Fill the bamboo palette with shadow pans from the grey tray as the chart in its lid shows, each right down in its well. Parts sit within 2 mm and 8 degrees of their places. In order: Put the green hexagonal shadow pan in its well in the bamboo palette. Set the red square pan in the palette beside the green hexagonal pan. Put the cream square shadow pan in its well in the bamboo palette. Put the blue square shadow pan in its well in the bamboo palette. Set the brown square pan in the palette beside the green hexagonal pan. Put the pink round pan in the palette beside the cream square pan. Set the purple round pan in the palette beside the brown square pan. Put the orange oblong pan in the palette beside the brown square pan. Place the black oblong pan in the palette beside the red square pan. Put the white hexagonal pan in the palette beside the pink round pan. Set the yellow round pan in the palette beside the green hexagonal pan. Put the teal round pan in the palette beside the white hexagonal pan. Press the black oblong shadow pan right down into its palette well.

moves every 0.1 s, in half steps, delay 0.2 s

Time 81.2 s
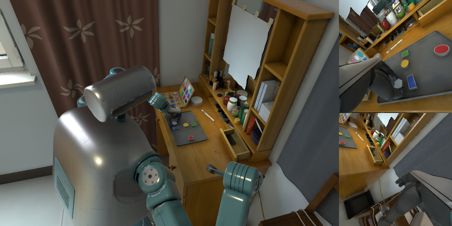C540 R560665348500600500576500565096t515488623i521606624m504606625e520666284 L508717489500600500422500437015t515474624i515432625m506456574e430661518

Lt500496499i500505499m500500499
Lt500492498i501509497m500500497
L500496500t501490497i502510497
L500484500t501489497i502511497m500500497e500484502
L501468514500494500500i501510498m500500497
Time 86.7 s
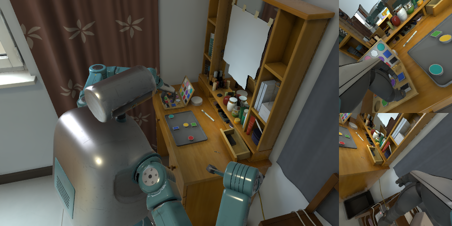C540 R560665348500600500576500565096t515488623i521606624m504606625e520666284 L498710529500600500404500471023t515480624i515426626m507457574e402657520

hold
hold
hold
L502502500
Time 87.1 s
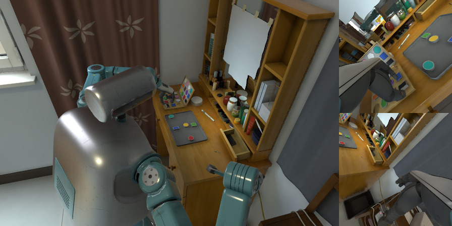C540 R560665348500600500576500565096t515488623i521606624m504606625e520666284 L497710528500600500403500477023t515480624i515426626m507457574e401657520

L504506501
L504514501
L502518500
L504512501e506496501
L507504503
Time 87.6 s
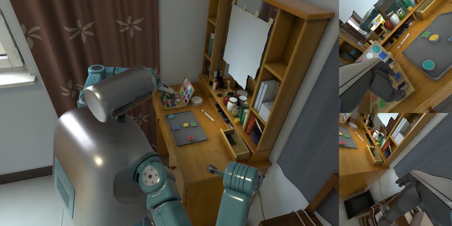C540 R560665348500600500576500565096t515488623i521606624m504606625e520666284 L498712528500600500403500477023t515480624i515426626m507457574e402658520

L509500502
L506500501
L502488500
L496478499
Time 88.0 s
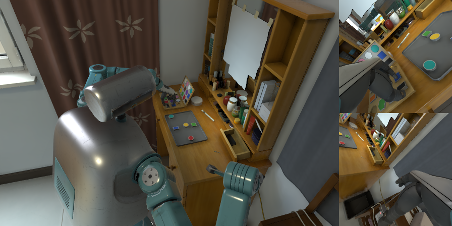C540 R560665348500600500576500565096t515488623i521606624m504606625e520666284 L499713528500600500403500477023t515480624i515426626m507457574e404658520

L496484499
hold
hold
L505490493t500499500i500501499
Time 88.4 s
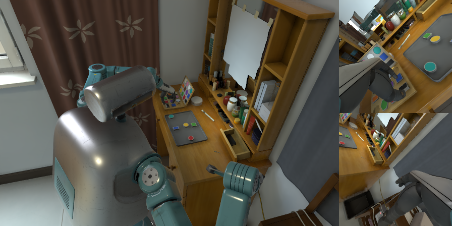C540 R560665348500600500576500565096t515488623i521606624m504606625e520666284 L499710528500600500403500477023t515480624i515426626m507457574e403657520

L512480479500498500500
L529480453500486500500i500501500
L544488427500476500500
L553494411500470500500
L554498405500468500500e585494499
